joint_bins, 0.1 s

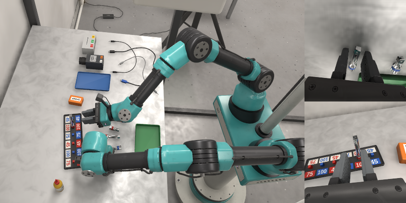R joints -16 57 82 40 -39 132, 844 -71 91, 95 -5 -29, -4 -100 2, 23. L joints -3 67 46 157 -86 -5, 754 130 18, -28 9 -95, -28 -96 0, 28. Camera 786 554 1092, -20 -56 -81, -98 15 13

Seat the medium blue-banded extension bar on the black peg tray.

128 128 128 128 128 128 64 128 128 128 128 128 128 0
